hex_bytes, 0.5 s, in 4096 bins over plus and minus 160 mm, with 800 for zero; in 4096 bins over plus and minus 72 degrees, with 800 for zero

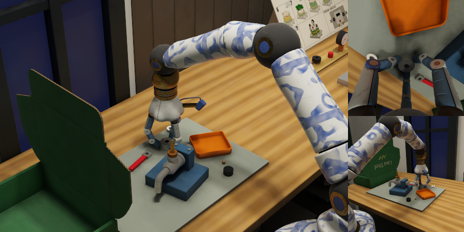R -26 926 1259, 1 100 0, -48 1 -88, 30, tips 0 -21 145, 20 12 146, -21 14 146. Base. Camera 957, -1 56 83, 100 1 0

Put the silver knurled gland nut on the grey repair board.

7FE7FF80A7FF7FE810C168006D288D9C98DF92065C8C78F4800800800
